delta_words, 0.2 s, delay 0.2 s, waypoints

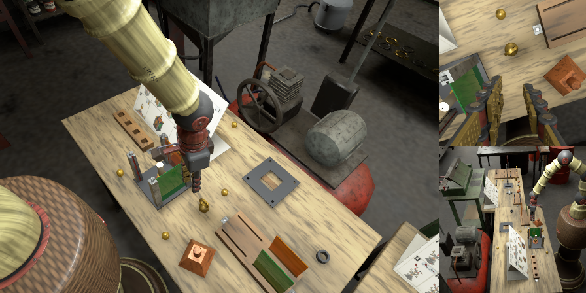R -35 652 380, -2 100 1, 40 2 -91, 28. Camera 863, 5 79 61, 100 -6 0

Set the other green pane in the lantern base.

R right 75 down 3 near 69 tipnear 1 cw 27
